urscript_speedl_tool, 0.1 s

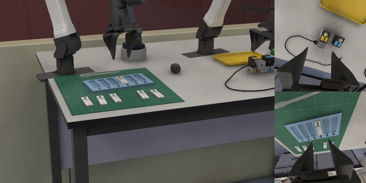R -55 402 1454, 15 95 -29, 91 -2 41, 50. L 425 394 1521, -8 100 6, 89 5 45, 75. Camera 1348, 0 34 94, 100 0 0

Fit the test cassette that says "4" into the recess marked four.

halt
